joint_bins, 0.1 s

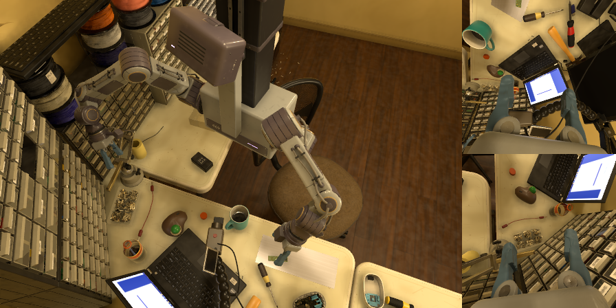R joints 149 10 -44 100 -66 -41 -117, 388 -316 364, 20 47 -86, 80 43 42, 72. L joints 151 -10 -57 120 -64 -28 111, 355 323 368, 33 -24 -91, 84 50 18, 72. Torso joints 595. Base. Camera 621 355 1282, -43 -30 -85, -54 84 -2

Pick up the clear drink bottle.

118 137 140 133 132 149 136 255 115 126 133 135 132 154 103 255 128 128 128 128
